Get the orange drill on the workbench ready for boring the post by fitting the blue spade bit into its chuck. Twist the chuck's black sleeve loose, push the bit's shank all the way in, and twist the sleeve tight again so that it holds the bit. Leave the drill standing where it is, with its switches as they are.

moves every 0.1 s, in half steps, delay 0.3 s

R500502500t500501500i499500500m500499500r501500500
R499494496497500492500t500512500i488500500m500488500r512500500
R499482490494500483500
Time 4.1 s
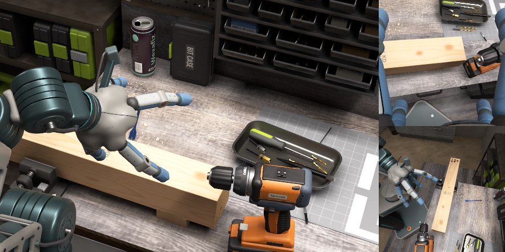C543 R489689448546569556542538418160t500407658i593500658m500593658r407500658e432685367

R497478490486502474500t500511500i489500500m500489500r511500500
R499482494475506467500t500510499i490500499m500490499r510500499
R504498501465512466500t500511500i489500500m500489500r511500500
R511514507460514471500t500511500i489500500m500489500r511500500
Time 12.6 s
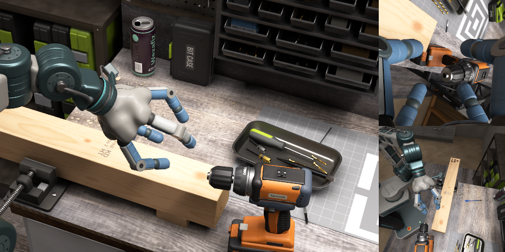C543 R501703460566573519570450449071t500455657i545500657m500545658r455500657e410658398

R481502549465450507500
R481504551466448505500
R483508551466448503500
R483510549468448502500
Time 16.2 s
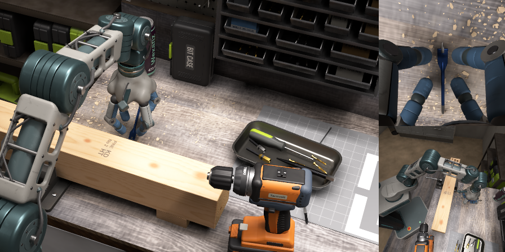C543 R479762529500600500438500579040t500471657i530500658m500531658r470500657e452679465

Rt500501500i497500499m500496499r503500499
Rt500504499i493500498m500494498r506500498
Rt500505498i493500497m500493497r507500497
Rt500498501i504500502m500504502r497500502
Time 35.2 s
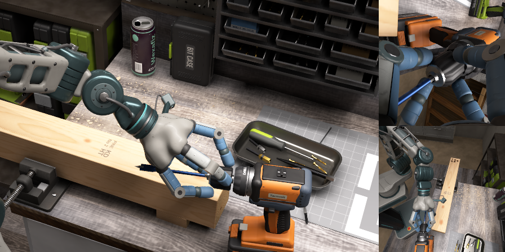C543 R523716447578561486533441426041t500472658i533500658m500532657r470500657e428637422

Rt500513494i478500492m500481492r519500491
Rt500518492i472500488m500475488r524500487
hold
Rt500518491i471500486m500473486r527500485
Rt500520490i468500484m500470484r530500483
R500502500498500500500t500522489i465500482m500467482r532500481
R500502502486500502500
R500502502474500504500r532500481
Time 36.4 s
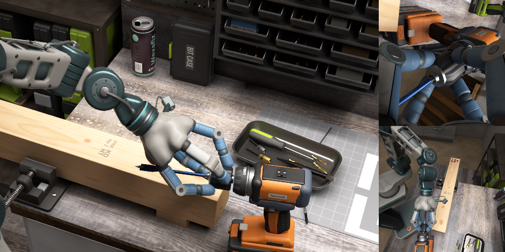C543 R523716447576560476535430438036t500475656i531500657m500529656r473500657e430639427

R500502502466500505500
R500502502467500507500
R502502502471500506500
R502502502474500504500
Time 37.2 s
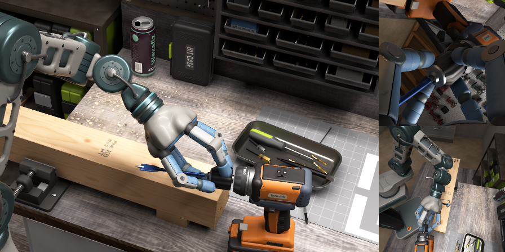C543 R523716447573550453539413470036t500475656i531500657m500529657r473500657e439646445

R500502498
hold
Rt500516492i473500487m499474487r526500486
Rt500506498i491500497m500491497r509500497
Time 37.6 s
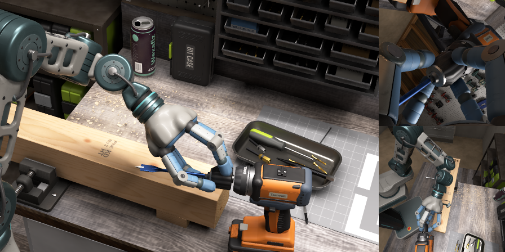C543 R523716447573549452540413473036t500475656i531500657m500529657r473500657e439647446

Rt500499500i501500500m500501500r499500500
Rt500497500i503500500m500503500r497500500
Rt500495500i505500500m500505500r496500499
R500502502496500501500t500481500i518500500m500518500r482500499
Rt500470500i528500500m500531499r467500498
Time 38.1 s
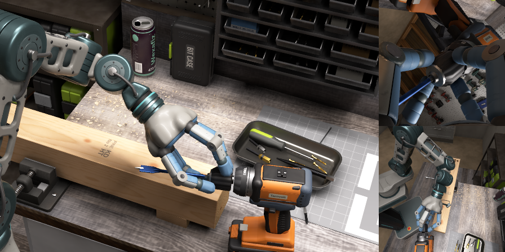C543 R523716447573548451540412473040t500472657i532500657m500532657r470500658e439647446

Rt500475500i521500500m500523500r474500500
Rt500486500m500513500r485500500
hold
hold
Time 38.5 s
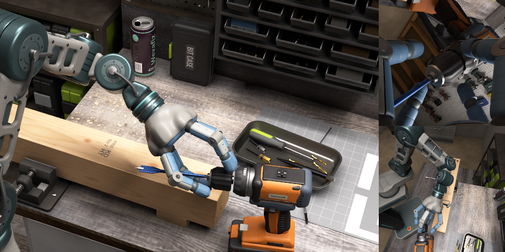C543 R523716447573548450541412475094t500444657i556500657m500557657r443500657e440647447

hold
R498502500
R489496508
R478488515
R465478525
R458470532502498502500
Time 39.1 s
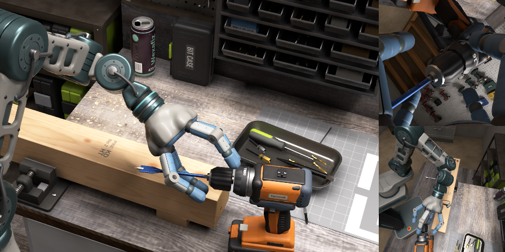C543 R523716447572548450541412475097t500442657i558500657m500559657r441500657e439647447

R463462541506494503500
R476456544511492507500
R490452546513488508500
R500454544516486510500
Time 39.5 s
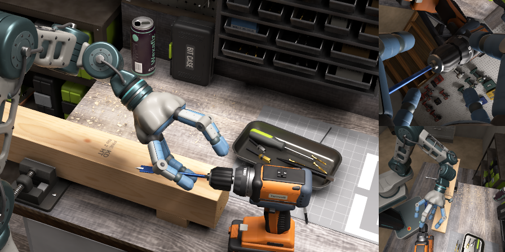C543 R516710453573549452542413474097t500442657i558500657m500559657r441500657e434646446

R505464536515486508500
R506474525511490505500
R502486514506494503500
hold
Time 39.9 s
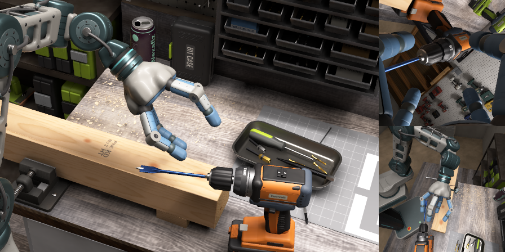C543 R514700463573558464549419469097t500442657i558500657m500559657r441500657e431642440

R502502500500500500500
hold
hold
hold
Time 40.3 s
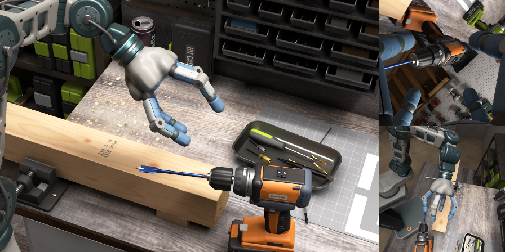C543 R514697466573561469552421468097t500442657i558500657m500559657r441500657e431641439

hold
hold
hold
hold
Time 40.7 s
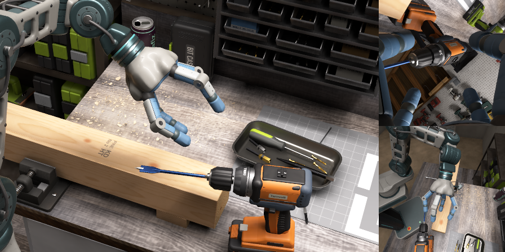C543 R514697466573561469552421468097t500442657i558500657m500559657r441500657e431641439

hold
hold
hold
hold
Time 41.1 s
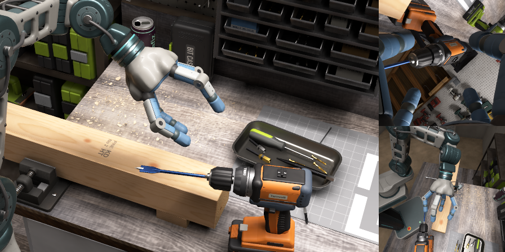C543 R514697466573560469552421468097t500442657i558500657m500559657r441500657e431641439

hold
hold
hold
hold
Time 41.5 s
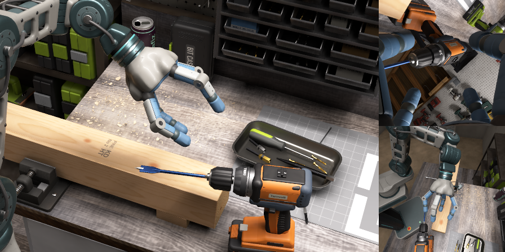C543 R514697466573560469552421468097t500442657i558500657m500559657r441500657e431641439

done
